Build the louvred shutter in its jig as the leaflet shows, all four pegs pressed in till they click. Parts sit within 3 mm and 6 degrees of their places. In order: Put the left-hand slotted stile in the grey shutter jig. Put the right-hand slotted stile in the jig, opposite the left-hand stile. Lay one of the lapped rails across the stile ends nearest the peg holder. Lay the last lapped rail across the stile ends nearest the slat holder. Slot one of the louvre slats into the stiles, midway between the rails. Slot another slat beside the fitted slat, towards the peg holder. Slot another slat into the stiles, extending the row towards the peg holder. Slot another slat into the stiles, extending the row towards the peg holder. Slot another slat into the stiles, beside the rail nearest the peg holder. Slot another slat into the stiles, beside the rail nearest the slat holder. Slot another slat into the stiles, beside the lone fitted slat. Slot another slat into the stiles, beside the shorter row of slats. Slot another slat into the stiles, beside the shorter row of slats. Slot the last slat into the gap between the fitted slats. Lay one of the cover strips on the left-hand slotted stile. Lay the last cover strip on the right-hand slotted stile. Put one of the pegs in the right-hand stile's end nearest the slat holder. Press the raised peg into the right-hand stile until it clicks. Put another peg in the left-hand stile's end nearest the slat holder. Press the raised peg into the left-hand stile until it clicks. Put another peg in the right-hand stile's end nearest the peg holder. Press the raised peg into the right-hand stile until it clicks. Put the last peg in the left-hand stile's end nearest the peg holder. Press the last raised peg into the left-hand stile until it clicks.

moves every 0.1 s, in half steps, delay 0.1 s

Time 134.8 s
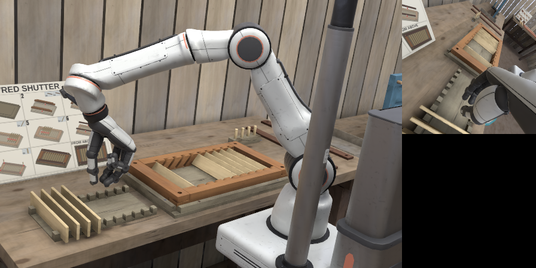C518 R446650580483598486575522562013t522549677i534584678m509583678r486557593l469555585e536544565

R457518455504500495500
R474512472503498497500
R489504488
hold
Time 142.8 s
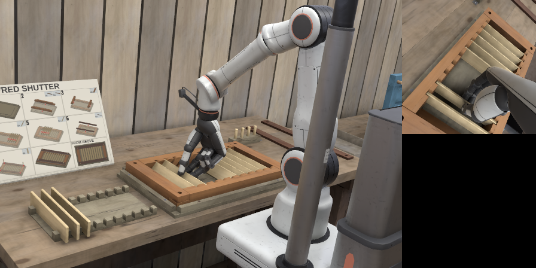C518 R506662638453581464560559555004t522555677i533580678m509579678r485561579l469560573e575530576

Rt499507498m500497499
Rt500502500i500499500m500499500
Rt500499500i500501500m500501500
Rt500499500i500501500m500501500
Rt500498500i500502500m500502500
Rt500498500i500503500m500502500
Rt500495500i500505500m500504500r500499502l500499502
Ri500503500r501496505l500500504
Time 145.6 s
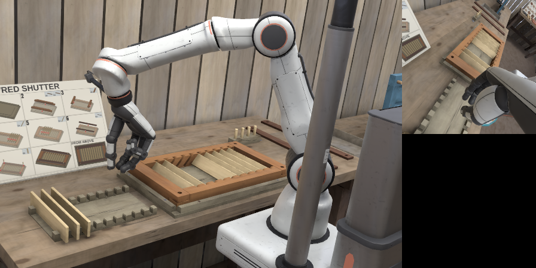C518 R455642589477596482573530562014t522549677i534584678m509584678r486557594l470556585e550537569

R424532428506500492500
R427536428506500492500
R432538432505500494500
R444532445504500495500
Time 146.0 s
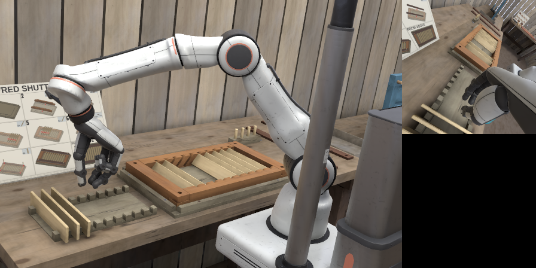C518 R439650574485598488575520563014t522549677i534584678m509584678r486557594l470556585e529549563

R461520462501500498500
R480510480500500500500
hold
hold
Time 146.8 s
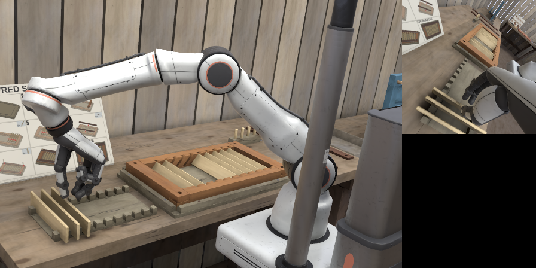C518 R432654567487599489576517563013t522549677i534584678m509584678r486557594l470556585e518560558

R500528500
R503522500
R504518501500498500500
R506514502
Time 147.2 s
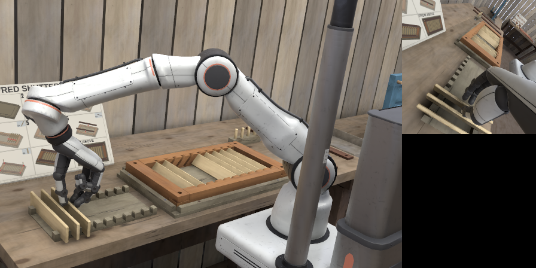C518 R431660567487598489575517564013t522549677i534584678m509584678r486557594l470556585e517561558

R507510504
R509508505
R507504504
R503500503
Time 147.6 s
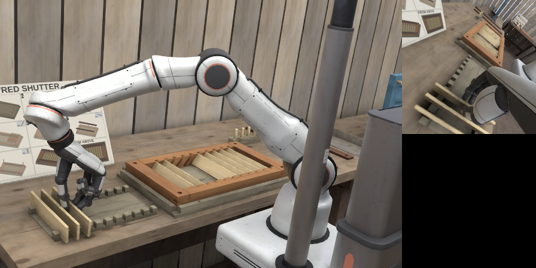C518 R432663568487598489575517564013t522549677i534584678m509584678r486557594l470556585e517561558

hold
Rt500504500i500498500m500497500
Rt500506500i500495500m500495500
Rt500506500m500495500
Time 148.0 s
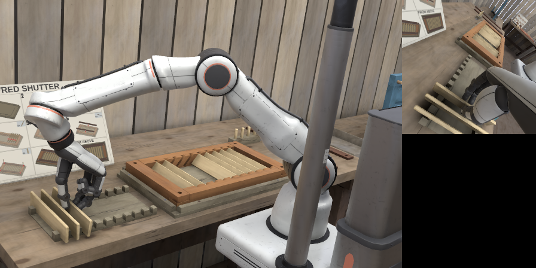C518 R432663568487598489575517564010t522551677i534583678m509582678r486557594l470556585e517561559

Rt500506500i500495500m500495500
Rt500503499i500499500m500499500
Rt500507497i499498499m500498498r500500498l500500498
Rt501510496i499496498m500496497r500500496l500500496
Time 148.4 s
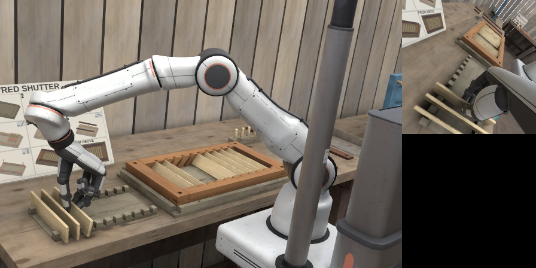C518 R432663568487598489575517564005t522553678i534580679m509579679r486557594l470556585e517561559

Rt501511496m500495497r500500496l501500496
Ri499495498r500500496l501501496
Rr500500496l501501496
R504494501r500500496
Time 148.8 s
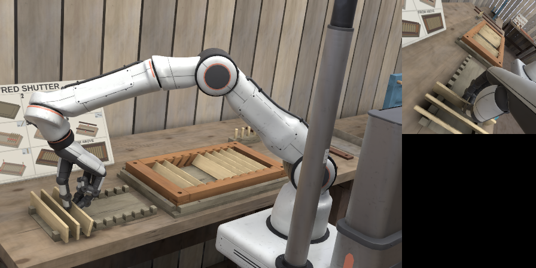C518 R432663568487598489575517564004t522554676i534579678m509579678r486557589l470556580e517561559

R507474504r500501496l500501497
R514452512499500502500r500501496l500501497
R535446530496500505500
R558454549495502506500r499501496l500501497
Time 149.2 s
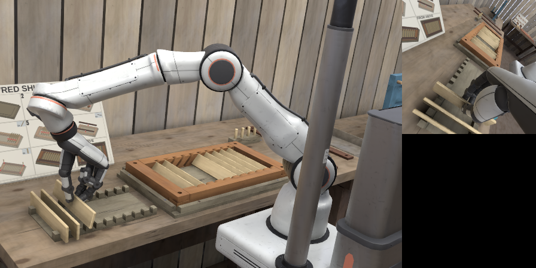C518 R434656570486598488575519564004t522554676i533579678m509579678r486558584l470558575e520558559

R570458562495502509500
R575456569494500510500
R580458573492500509500r500502499l500501499
R583462573494502508500
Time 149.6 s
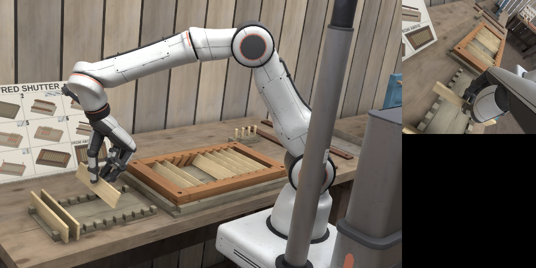C518 R449647583478596483573528562004t522554676i533579678m509579678r486559580l469559573e537543565

R583468575495502509500
R581472574495502509500
R583478575494502508500
R584482577492500509500
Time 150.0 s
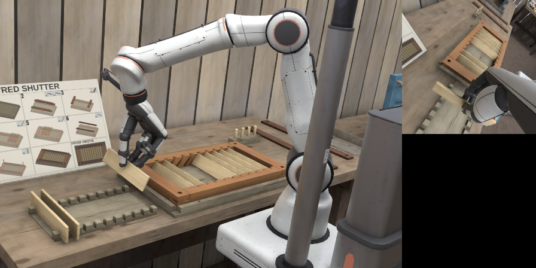C518 R466641600470593478571537560004t522554676i533579678m509579678r486560580l469560572e558534570

R584490577494500510500
R586494578495502509500
R584498577494502508500
R584500577494502508500
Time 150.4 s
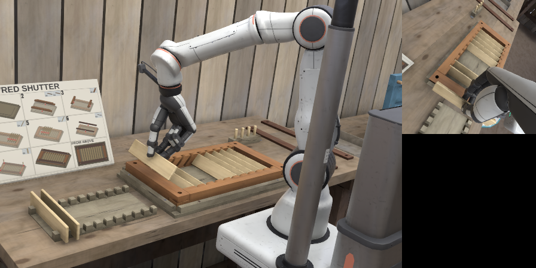C518 R484639616462588472567547557004t522554676i533579678m509579678r486560580l469560572e575530569

R582502577495502509500
R583506578494502510500
R582514577494502510500
R583522575495502509500
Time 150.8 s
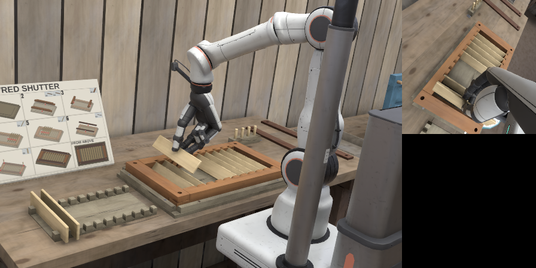C518 R502640633454582467563556553004t522554676i533579678m509579678r486560580l469560572e583529567

R577530570496500507500
R572534566496500507500
R558532555496502507500
R541526538497502503500
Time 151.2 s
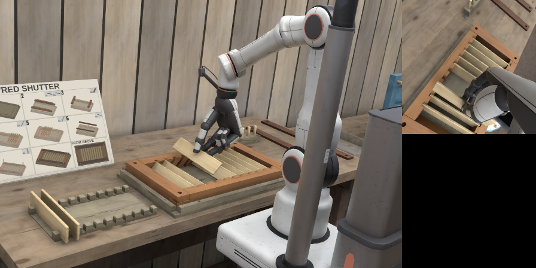C518 R518646648448577463558564550004t522554676i533579678m509579678r486560580l469560572e582529570

R520514520
hold
hold
hold
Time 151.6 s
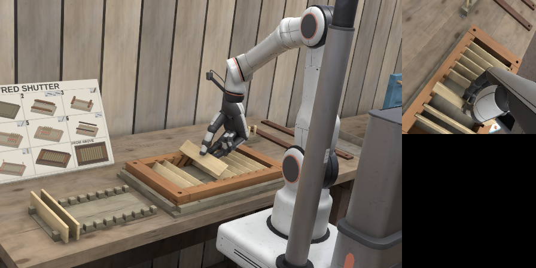C518 R522649652447576463558565549004t522554676i533579678m509579678r486560580l469560572e581530574

hold
hold
hold
R498500499
hold
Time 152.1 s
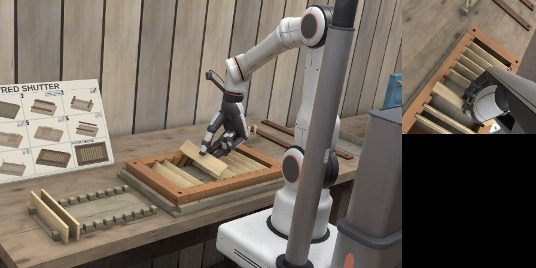C518 R522649652447577463559564549004t522554676i533579678m509579678r486560580l469560572e581530574

hold
hold
R500498497504500498500
R498498496508500496500
R498498496510500495500
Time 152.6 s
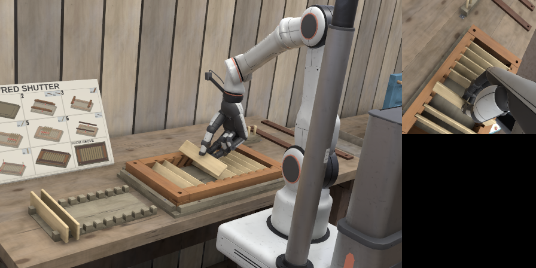C518 R522649652448577464559563550004t522554676i533579678m509579678r486560580l469560572e581530573

R500500494507500495500
R497506495504498495500
R494510492
R494512492
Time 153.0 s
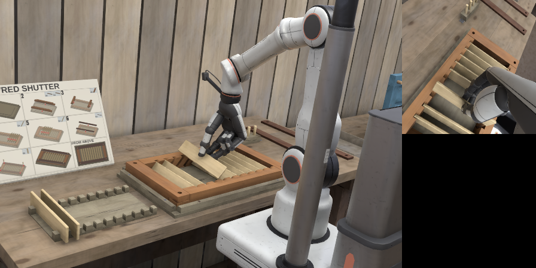C518 R521650651451581468561558554004t522554676i533579678m509579678r486560580l469560572e582529571

R494512492
R498510490
R501506490
R499506492
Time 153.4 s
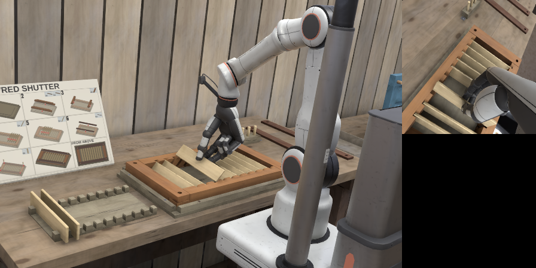C518 R519653649451581468561558554004t522555676i533580678m509579677r486560580l469560572e581529572

R498508493
R496510492
R495512490498500499500
R491512492497498497500
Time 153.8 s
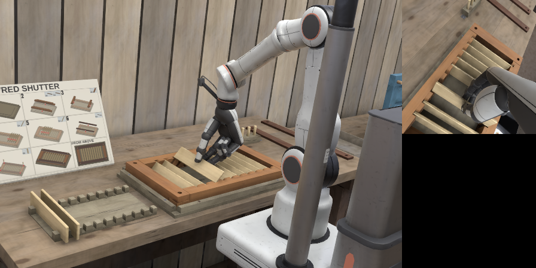C518 R519654648451581468561558554004t523555676i533580678m509579677r486560580l469560572e581529572

R490512494495494496500
R488514492495494496500t499509497r499501499
R486516491
R486520488498500499500
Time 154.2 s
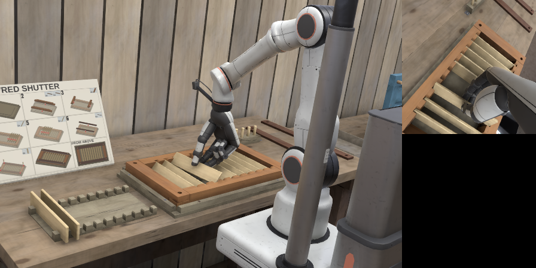C518 R516657647454581464561558555004t523555676i533580678m509579677r486560580l469560572e578530576

R488518490
R489516491
R494512492
R497506495
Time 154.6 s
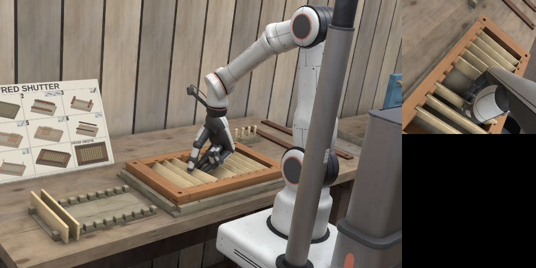C518 R513661645455582464561558554004t523554676i533579678m509579677r485561580l469560572e576531578

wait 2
Rt498509497
Rt499507498i500497499m499496499
Rt500502500i500499500m500499500
Rt500499500i500501500m500501500
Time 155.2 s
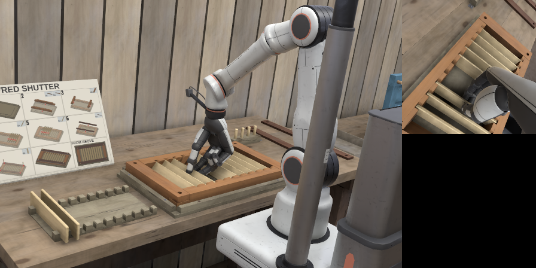C518 R512662644455581464561558554004t522554676i533579678m509579678r485561580l469560572e575531578

Rt500499500i500501500
Rt500498499i500502499m500502499
Rt500498500i500503500m500503500
Rt500497500i500504500m500504500
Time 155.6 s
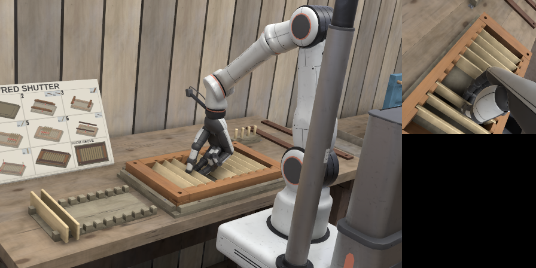C518 R512662644455581464561558554007t522552677i534581678m509581678r485561580l469560572e575531578

Rt500497500r500500501l500500501
Ri500501500r500499502l500500504
Rt499498500r500497509l501497507
R503496503r500498506l502495506
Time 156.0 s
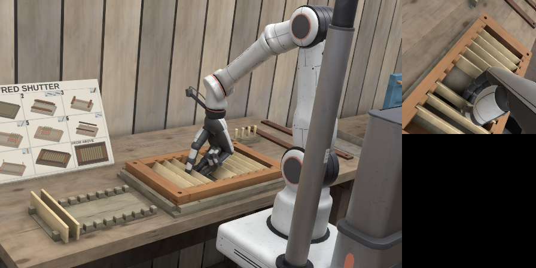C518 R512662644455581464561558554014t522549676i534585678m509585678r485560581l468560574e575531578

R511478509r501496506l501497506
R515458510t500501500i500499500m500499500r500499507l501499506
R493442489501498498500t500503499r500500505l501500504
R463434463504498495500t500501500r500501504
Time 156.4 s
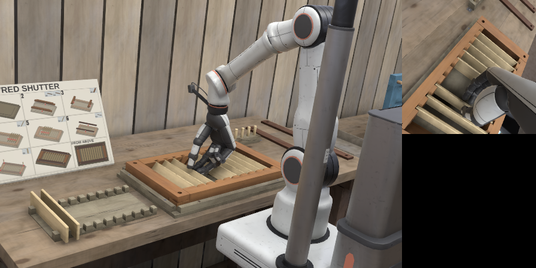C518 R514658645455581464561558554015t522548676i534584678m509585678r486556590l469555582e577530576

R442434445505500491500t500502500m500499500r500500501
R435444437505500491500t500505499i499498499m500497499r500501498l500501497
R429456435504500493500t500499500i500501500m499500500r500500501l500500501
R428464431504500493500i500500501m500501500r500500501l500500501
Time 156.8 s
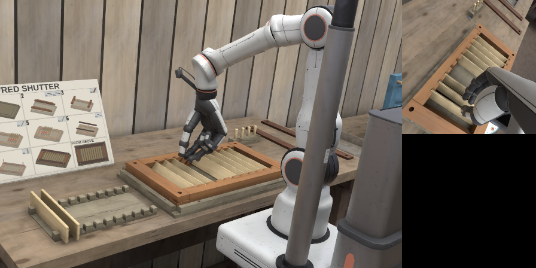C518 R504644635459585468564552556011t522551676i533583677m509583678r486557593l470556584e581529569

R424476428505498494500
R423484427505498494500
R424492428504500493500
R423496427502500494500
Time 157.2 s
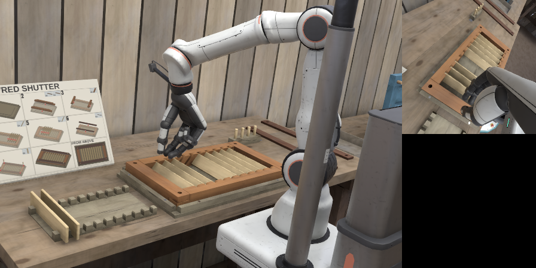C518 R488639620465589472567545559013t522549676i533584678m509584678r486557594l469555585e577530569

R424500428502500494500
R423502427505500494500
R423504427505498494500
R426508427505498494500
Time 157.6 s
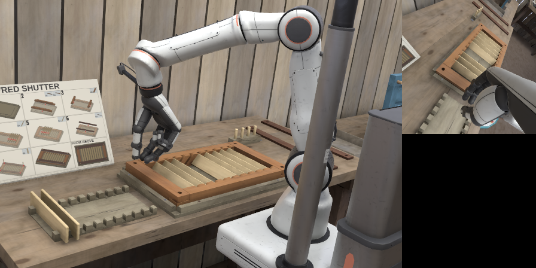C518 R471639604471593477571538560013t522549676i533583678m509584678r486557594l469556585e564532570

R424512428505500494500
R426516430504500495500
R426520430502500494500
R426522430504500493500
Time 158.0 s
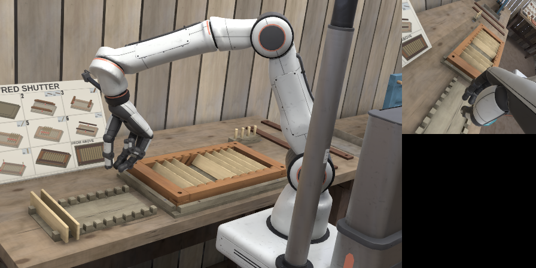C518 R454641589477595482573530562014t522549676i533583678m509584678r486557594l469556585e547538568

R429526432505500494500
R429530432505500497500
R431532433504500495500
R434530439504500495500
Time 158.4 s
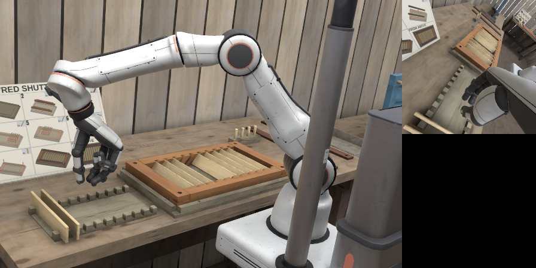C518 R438647573483598486575522563014t522549676i533583678m509584678r486557594l469556585e528550562

R449524452503500497500
R466514469
R485504487499498502500
R498500499
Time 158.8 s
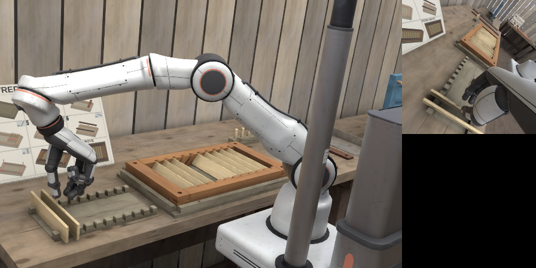C518 R427653562487599489576517563014t522549676i533583678m509584678r486557594l469556585e515565556

hold
hold
hold
hold
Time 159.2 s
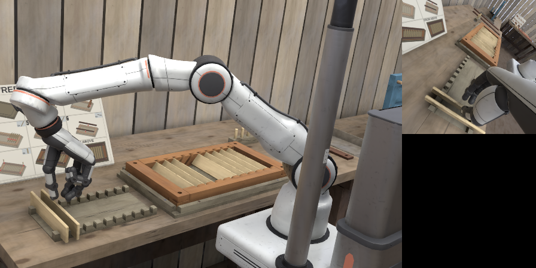C518 R426653562487598488575518563014t522549676i533583678m509584678r486557594l469556585e514565556

R502496501
R503496503
hold
hold
hold
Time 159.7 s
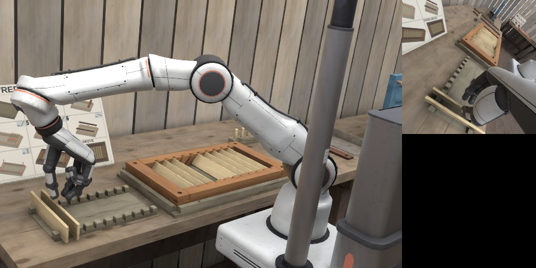C518 R426653562487598488575518563014t522549676i533583678m509584678r486557594l469556585e515565556

R500512497502500501500
R497526497
R498530499
R503522500
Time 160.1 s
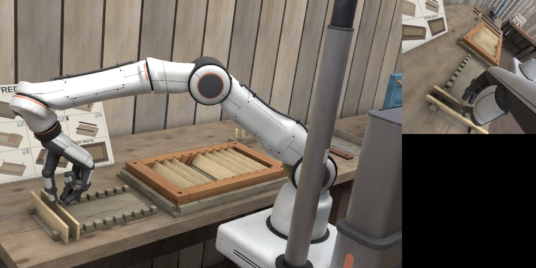C518 R425657562486598489575517563014t522549676i533583678m509584678r486557594l469556585e514566556

R504516501
R506514502500500500500
R508512506
R509510505
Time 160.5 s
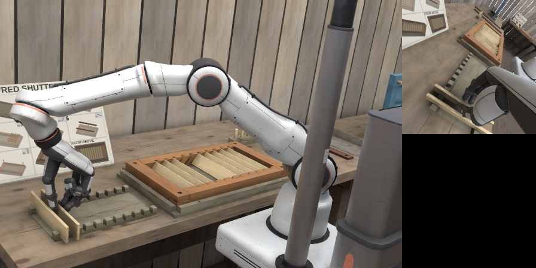C518 R426661562486598489575517563014t522549676i533583678m509584678r486557594l469556585e513567556

R506504502
R504500501
hold
Rt500502500i500496499m500498500
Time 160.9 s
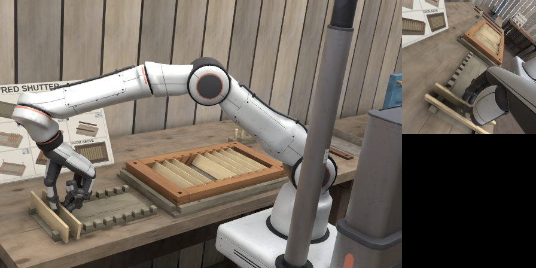C518 R427663563486598489575517563014t522549676i533583678m509584678r486557594l469556585e513567556

Rt500504500i500494499m500496500
Rm500496500
Rt500504500i500496500m500495500
Rt500499500i500501500m500495500
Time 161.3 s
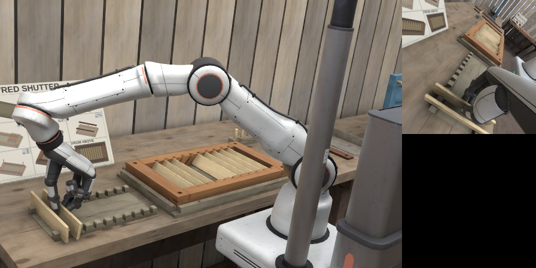C518 R427663563486598489575517563007t522552676i534579678m509580678r486557594l469556585e513567556

Rm500495500
Rt500504499i500498499m500500499
Rt500510497i499496499m500500498r500501497l501500497
Rt501513497i499494499m499498498r500500496l501501496
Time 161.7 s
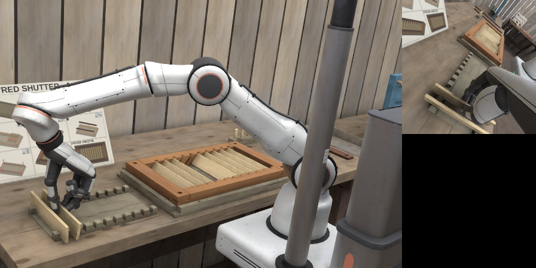C518 R427663563486598489575517563006t522551677i534578678m509578678r486557594l469556585e513567556

Rt501510497i499495499r500500496
R503492500r500500496l501501496
R506474502i499495498m500496498r500500496
R514456509r500501496l501501497
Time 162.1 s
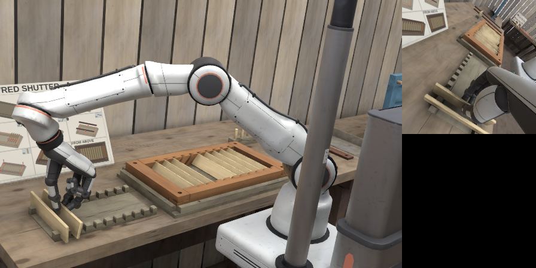C518 R427662563486598489575517563004t522553676i534578678m508579678r486557588l470557579e513567556

R532454527497500503500r500501496l500501497
R551460545496500505500
R566460558496500507500r499501496l500501497
R574460565495502509500
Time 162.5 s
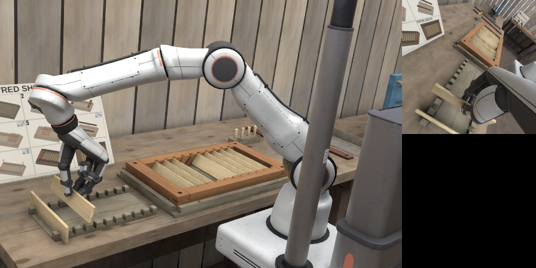C518 R434652570483598487575521563004t522553676i534578678m509579677r486558584l470558576e521557560

R578462566494502508500r499501497l500501497
R578464569495500506500
R578468569495500506500r500502498
R578472569495502506500
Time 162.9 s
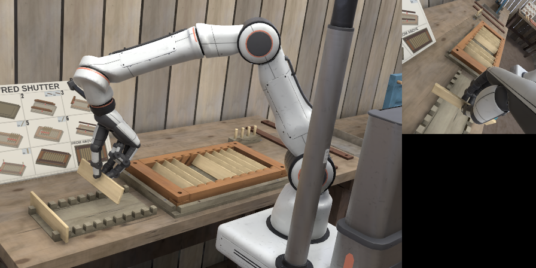C518 R451644585476595482573530562004t522553676i534578678m509579677r486559580l469559573e541541566

R580474570496502507500
R581478571495500509500
R581484571494500508500
R580488573495502506500
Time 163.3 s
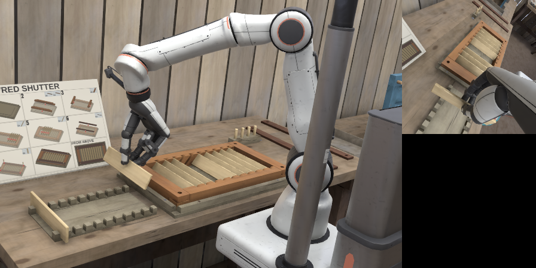C518 R467640600468592478571539559004t522553676i534578678m509579677r486560580l469559572e560533570

R580492573495502506500
R581494571496500507500
R581498571496500507500
R580500573496502507500
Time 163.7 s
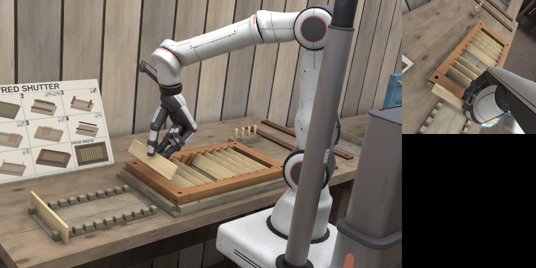C518 R485638616462589473568546557004t522553676i534578678m509579677r486560580l469559572e576530569

R578500572496502507500
R580500573495502506500
R580506573494502508500
R578512572495500509500
